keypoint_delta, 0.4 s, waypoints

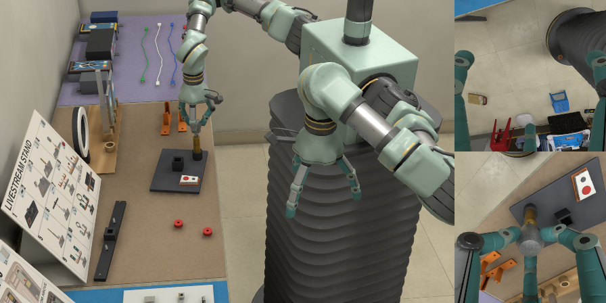R -106 1014 1551, 0 100 0, -91 0 -42, 28, tips 0 -22 145, 18 11 145, -20 12 145. L 165 770 935, 0 100 0, -35 0 94, 142, tips 0 82 147, 71 -41 147, -71 -41 147. Base. Camera 1959, -1 59 81, 100 1 0

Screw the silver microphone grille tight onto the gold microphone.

R501500498486500495513500507t500527485i467480475m534480474 L500500500 B500500500
